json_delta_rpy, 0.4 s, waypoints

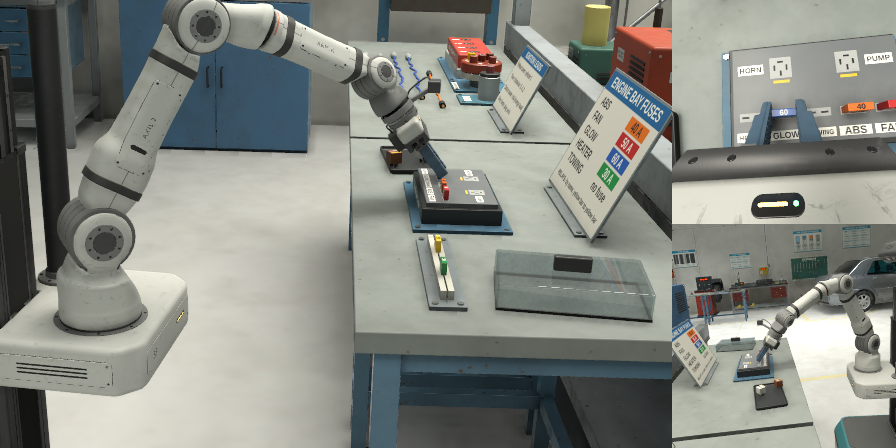R 640 329 68, 61 8 -79, 12 -99 0, 26. Base. Camera 668 -1501 607, -12 93 -34, 99 14 3

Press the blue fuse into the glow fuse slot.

{"arm": {"position": {"x": 0.1, "y": 0.1, "z": -18.4}, "rotation": {"roll": -0.3, "pitch": 1.6, "yaw": 0.2}, "grip": 0.00}}
